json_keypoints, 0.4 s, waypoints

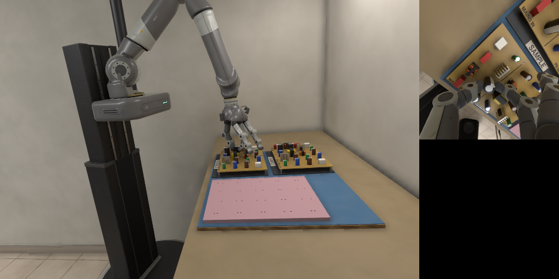R 456 152 75, 6 -3 -100, 89 -46 7, 21, tips 0 -24 176, 30 106 171, 0 20 178, -30 106 170. Base. Camera 780 -785 381, -42 87 -26, 91 40 -10
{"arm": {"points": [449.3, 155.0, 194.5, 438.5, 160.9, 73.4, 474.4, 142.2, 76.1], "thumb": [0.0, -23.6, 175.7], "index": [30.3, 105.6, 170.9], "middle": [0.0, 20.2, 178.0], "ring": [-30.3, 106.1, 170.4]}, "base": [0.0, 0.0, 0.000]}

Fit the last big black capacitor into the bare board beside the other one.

{"arm": {"points": [449.4, 155.3, 190.4, 438.4, 161.3, 69.3, 474.8, 142.3, 72.0], "thumb": [0.0, -24.6, 175.7], "index": [30.3, 105.2, 171.1], "middle": [0.0, 21.3, 178.0], "ring": [-30.3, 106.0, 170.4]}}
